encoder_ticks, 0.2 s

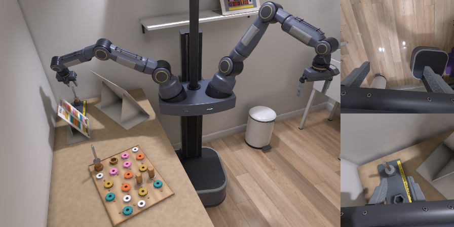R joints 93 43 -14 44 -17 70 -91, -135 -791 1011, -50 2 -87, 4 100 0, 40. L joints 31 13 -2 83 -17 73 -29, 387 497 1120, 0 0 -100, 0 -100 0, 110. Torso joints 587. Base. Camera 1331 -228 1730, -82 4 -57, 8 100 -5
3110,2539,1889,2551,1852,2848,1012,40,2397,2199,2022,2994,1855,2881,1713,110,587,0,0,2048

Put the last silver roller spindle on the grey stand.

3072,2545,1871,2537,1866,2930,1127,40,2397,2199,2022,2993,1855,2881,1713,110,587,0,0,2048
